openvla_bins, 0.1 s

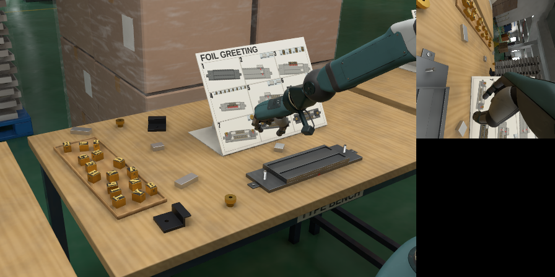R 164 -22 1209, 13 51 85, -95 -18 25, 21, tips 15 21 124, 15 71 126, 6 44 74. Base. Camera 1450, 1 -90 -43

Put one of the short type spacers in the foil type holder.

137 127 146 133 132 125 57 128 128 128 128 128 128 128 128 128 128 128 128
